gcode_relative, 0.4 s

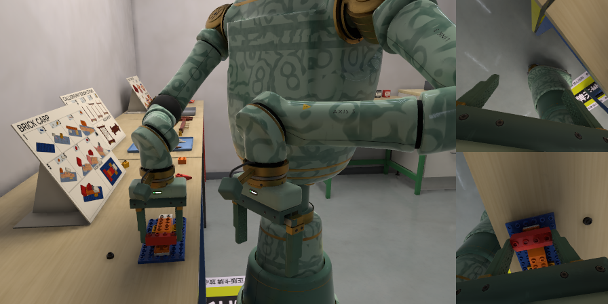R 402 8 48, 0 -1 -100, 86 -52 1, 63. L 336 256 106, 0 0 -100, 0 -100 0, 110. Base. Camera 678 628 410, -57 -78 -26, -80 59 -2

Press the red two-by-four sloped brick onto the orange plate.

T1 G91 G1 X-0.7 Y-1.5 Z-2.7 A0.0 B0.0 C0.0 S52.8
